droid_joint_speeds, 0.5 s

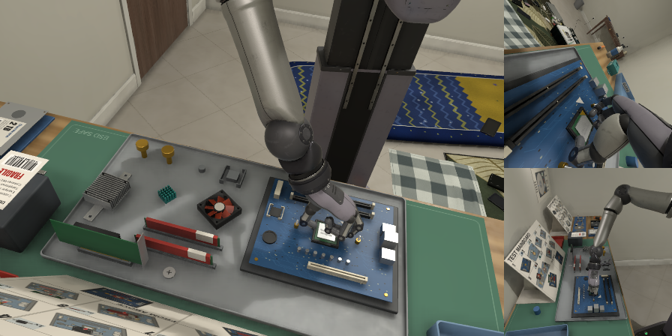R joints 110 49 24 98 -2 -15 -113, 473 -188 827, 17 -6 -98, 28 96 -1, 24, tips 13 14 91, 14 64 91, 5 36 62, -8 34 55. Torso joints 816. Base. Camera 832 -347 1361, -69 4 -73, 0 100 6

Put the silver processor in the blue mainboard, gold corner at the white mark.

[0.03, -0.01, -0.02, -0.02, 0.01, -0.07, 0.03, 0.72, 0.000, 0.002, 0.000, 0.000, -0.003, 0.000, 0.000, 0.000, 0.000, 0.000, 0.000, 0.000, 0.000, 0.000, 0.000, 0.000]
